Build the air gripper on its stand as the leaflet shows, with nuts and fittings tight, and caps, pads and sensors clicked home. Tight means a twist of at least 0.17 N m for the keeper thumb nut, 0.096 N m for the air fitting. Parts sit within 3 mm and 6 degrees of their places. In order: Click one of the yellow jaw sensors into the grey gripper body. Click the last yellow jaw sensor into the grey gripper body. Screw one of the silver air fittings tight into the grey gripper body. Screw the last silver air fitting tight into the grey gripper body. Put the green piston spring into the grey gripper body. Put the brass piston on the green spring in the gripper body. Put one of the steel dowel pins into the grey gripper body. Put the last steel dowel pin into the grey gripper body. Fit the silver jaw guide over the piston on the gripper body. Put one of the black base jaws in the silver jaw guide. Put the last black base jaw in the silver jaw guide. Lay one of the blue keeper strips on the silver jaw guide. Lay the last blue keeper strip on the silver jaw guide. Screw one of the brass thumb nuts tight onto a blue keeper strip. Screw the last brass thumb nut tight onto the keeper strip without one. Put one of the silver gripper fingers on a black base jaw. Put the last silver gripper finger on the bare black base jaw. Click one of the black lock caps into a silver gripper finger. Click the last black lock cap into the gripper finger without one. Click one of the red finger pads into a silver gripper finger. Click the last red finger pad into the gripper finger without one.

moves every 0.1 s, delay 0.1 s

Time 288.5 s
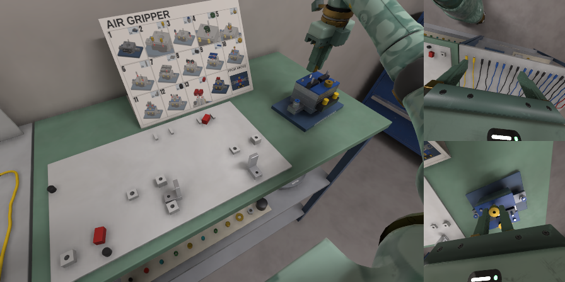C549 R577583394500600500589500545022e592550326 L389552223500600501412500452110e419479158 E471549

R501509499
R501507499
R500505500
R500504500
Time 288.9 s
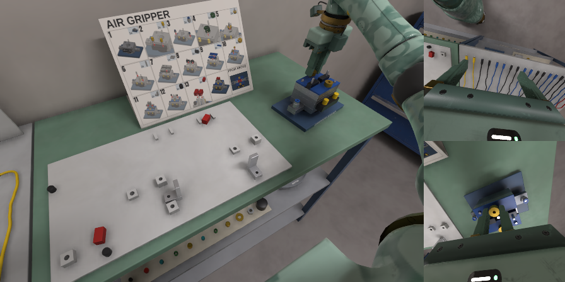C549 R577587394500600500589500545022e592551326 L389552223500600501412500452110e419479158 E471549

R500503499
R501502499
hold
hold
R501502499499522500500
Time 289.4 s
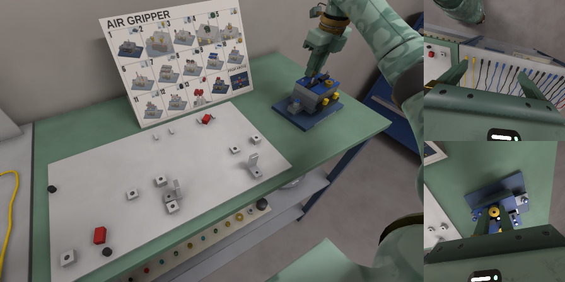C549 R577587394500600501589500545022e592551326 L389552223500600501412501452110e419479159 E471549

R501502499499544500500
R501502499498553501500
R501502500498554501500
R501501500499554500500
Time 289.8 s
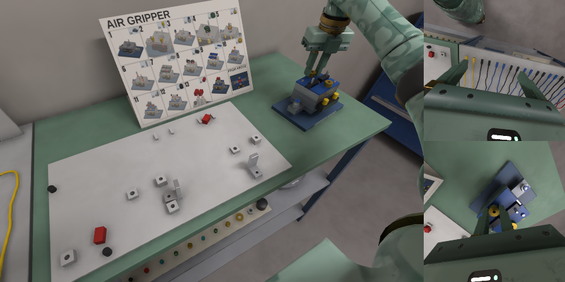C549 R577587394499600500599501486021e593549326 L389552223500600501412501452110e419479159 E471549

R501501500499554500500
R501501500499555500500
R501501500499554500500
R502501500499554501500
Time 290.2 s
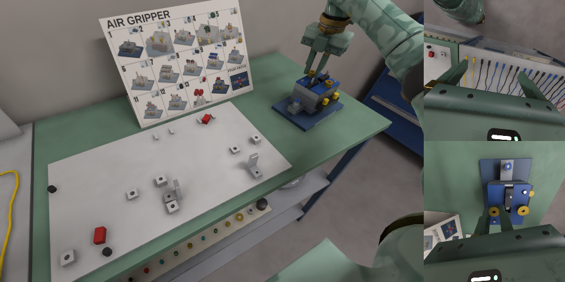C549 R577587394500600501559501419021e594547325 L389552223500600501412501452110e419479159 E471549

R502501500498554501500
R502500499498554500500
R502500499499555500500
R502500499499555500500
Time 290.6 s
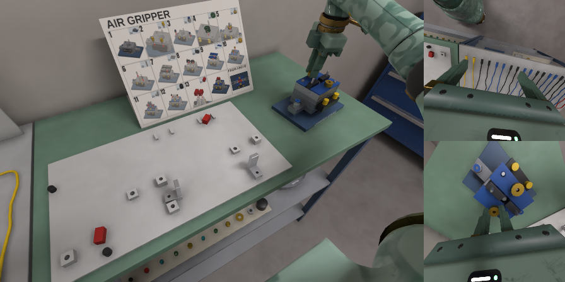C549 R577587394500600501484501401021e595546325 L389552223500600501412500452110e419479158 E471549

R502500498498554500500
R502500498498554501500
R501500498498554501500
R501499497498554501500
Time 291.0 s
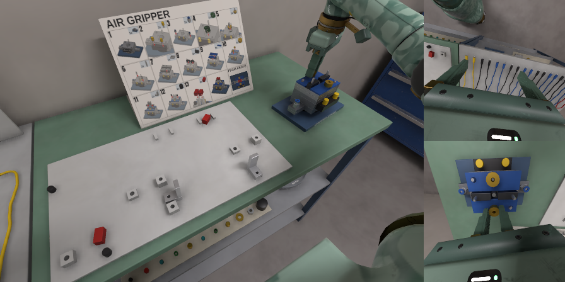C549 R577587394500600501413501451021e595544325 L389552223500600501412500452110e419479158 E471549

R501499497498554501500
R501499497498554501500
R500499497498555501500
R500499497499554501500
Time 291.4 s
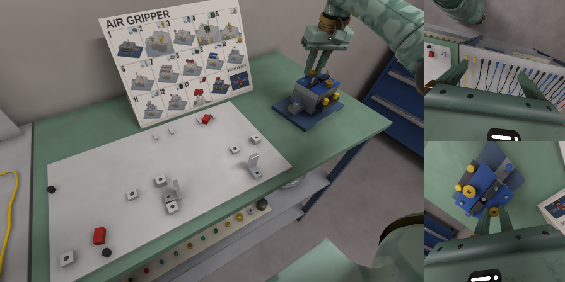C549 R577587394501600501404501528021e596542325 L389552223500600501412500452110e419479158 E471549

R500499497499553501500
R500499497499554502500
R499499497499551502500
R499499498499533501500
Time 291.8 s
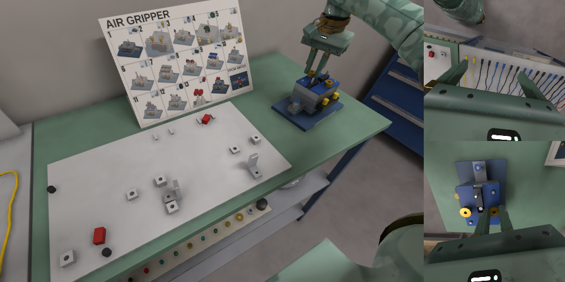C549 R577587394501600501443500582021e596541324 L389552223500600501412500452110e419479158 E471549

R499499498499512501513
hold
hold
hold
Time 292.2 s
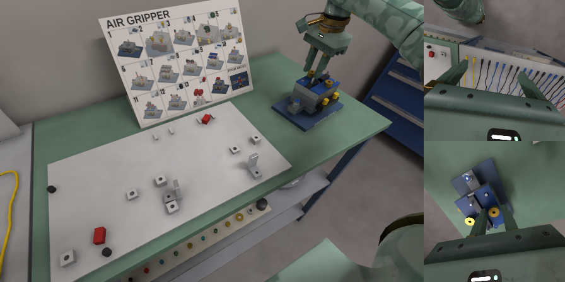C549 R577587394500600500460500592034e596541325 L389552223500600501412500452110e419479158 E471549

R500500500500497500500
R500500500500479500500
R500499499501459500500
R500499499501449500500
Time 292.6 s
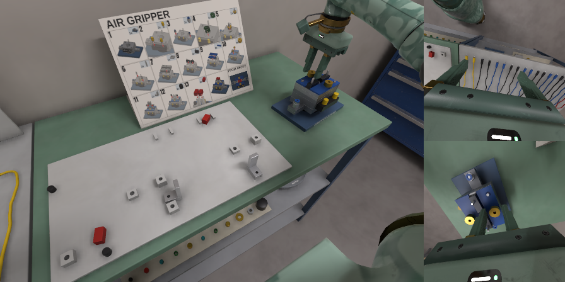C549 R577587394500600500434500575034e596541325 L389552223500600501412501452110e419479159 E471549

R501500500501447500500
R500500500501447499500
R500500500501448499500
R500500500501447499500
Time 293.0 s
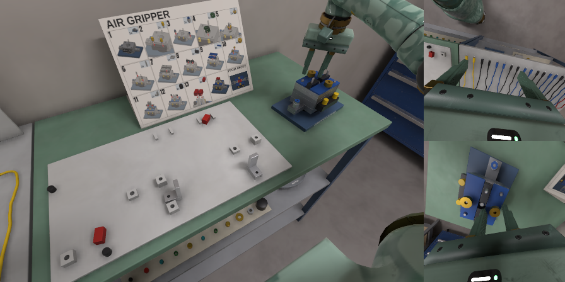C549 R577587394500600500401500517034e596543325 L389552223500600501412500452110e419479158 E471549

R500500500501447500500e500500500
R500500499501447500500
R500499500501447499500
R500499500501447499500
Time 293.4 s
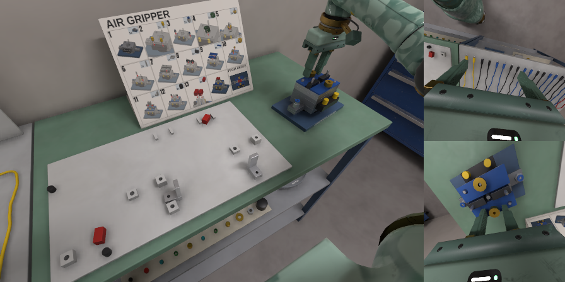C549 R577587394499600500419500442034e596544325 L389552223500600501412500452110e419479158 E471549

R500500500501447499500
R500500499501447500500
R500500499501448500500
R502500499501448499500
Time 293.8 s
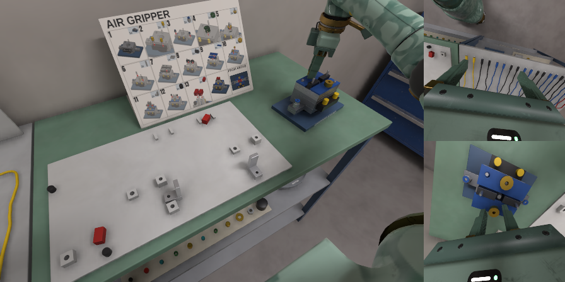C549 R577587394499600500484500401034e595546325 L389552223500600501412500452110e419479158 E471549

R505501499501447498500
R506501499501447499500
R506501499501447499500
R504501499501447498500
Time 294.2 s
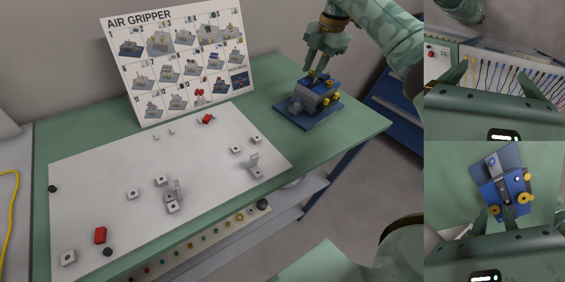C549 R576587394498600500558501419032e594548326 L389552223500600501412501452110e419479158 E471549

R505501499501447498500
R506501499501447499500
R502500500501447499500
R499500500502447499500
